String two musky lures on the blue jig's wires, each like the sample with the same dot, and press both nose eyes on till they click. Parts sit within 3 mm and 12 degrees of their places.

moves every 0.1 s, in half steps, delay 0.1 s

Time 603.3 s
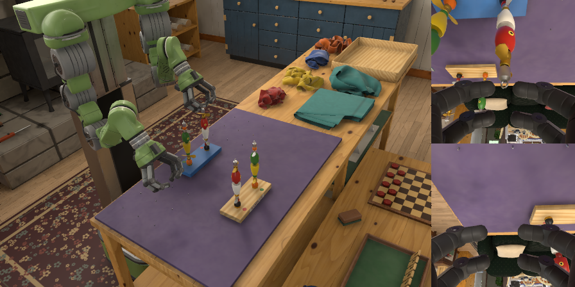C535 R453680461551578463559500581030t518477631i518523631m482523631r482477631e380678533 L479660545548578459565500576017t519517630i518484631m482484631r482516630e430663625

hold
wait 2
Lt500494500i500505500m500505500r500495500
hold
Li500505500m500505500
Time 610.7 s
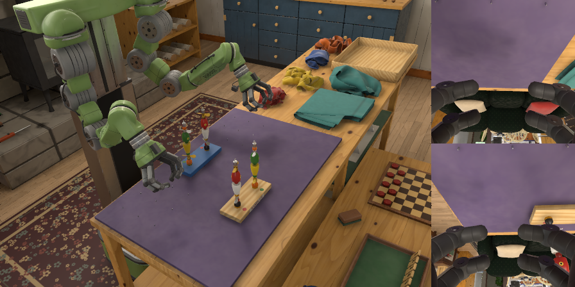C535 R453680462551578463559500581030t518477631i518523631m482523631r482477631e380678533 L535680575551578463559500581050t518533632i518467632m482467632r482533632e440672620

hold
hold
hold
hold
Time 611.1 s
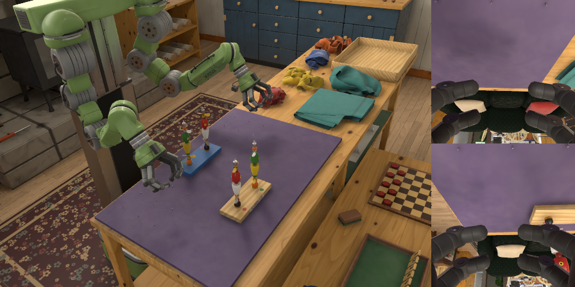C535 R453680462551578463559500581030t518477631i518523631m482523631r482477631e380678533 L535680574551578463559500581050t518533632i518467632m482467632r482533632e440672620

done
